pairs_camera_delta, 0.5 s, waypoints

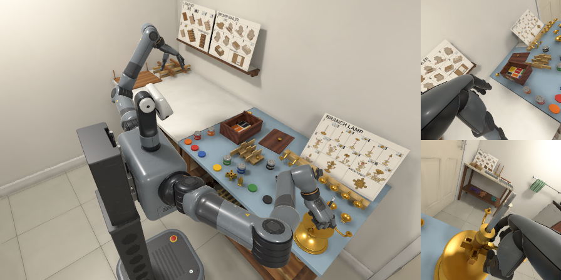R 420 318 921, 9 72 69, 51 56 -65, 7, tips 17 30 108, 25 63 109, 6 43 71, -13 41 63. L -213 -407 1334, -4 77 64, -93 20 -31, 96, tips 17 13 122, 29 -106 123, 6 -107 125, -18 -107 121. Base. Camera 966, 5 -77 -63

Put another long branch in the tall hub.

R: position x=-4 y=-6 z=-8 grip=-1 thumb thumb_x=+0 thumb_y=+0 thumb_z=+0 index index_x=+0 index_y=-1 index_z=+0 middle middle_x=+0 middle_y=+1 middle_z=+4 ring ring_x=+0 ring_y=+0 ring_z=+3 | L: rotation rx=-0.1 ry=-0.1 rz=+0.1
